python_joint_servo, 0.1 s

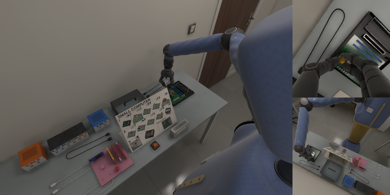R joints 86 52 -116 71 -62 6 -101, 821 -597 79, 0 -1 -100, -85 -53 0, 8, tips 0 -16 176, 15 14 177, -15 14 177. Torso joints 854. Base. Camera 135 196 1065, 52 -42 -74, -65 -76 -3
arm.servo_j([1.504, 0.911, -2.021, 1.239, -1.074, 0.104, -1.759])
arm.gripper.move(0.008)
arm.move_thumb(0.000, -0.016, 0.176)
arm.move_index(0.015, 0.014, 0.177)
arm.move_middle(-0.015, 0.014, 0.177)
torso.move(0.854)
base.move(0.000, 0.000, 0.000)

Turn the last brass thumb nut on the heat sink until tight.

arm.servo_j([1.453, 0.919, -1.926, 1.221, -1.122, 0.068, -1.348])
arm.gripper.move(0.000)
arm.move_thumb(0.000, -0.011, 0.174)
arm.move_index(0.015, 0.010, 0.176)
arm.move_middle(-0.015, 0.011, 0.176)
